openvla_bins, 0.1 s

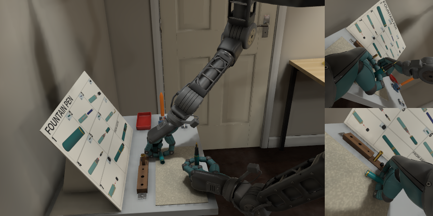R -7 170 932, 5 89 45, -99 11 -12, 6, tips 17 31 106, 18 62 107, 7 44 74, -10 40 66. L 101 155 827, -19 -43 88, 98 -14 14, 3, tips 18 -34 106, 18 -58 108, 6 -45 63, -10 -43 56. Base. Camera 559, -6 -90 -44

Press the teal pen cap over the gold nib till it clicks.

128 128 128 128 128 128 19 128 128 128 128 127 128 128 128 128 128 128 128 128 128 128 128 128 128 0 128 128 128 128 128 128 128 128 128 128 128 128 128 128 128
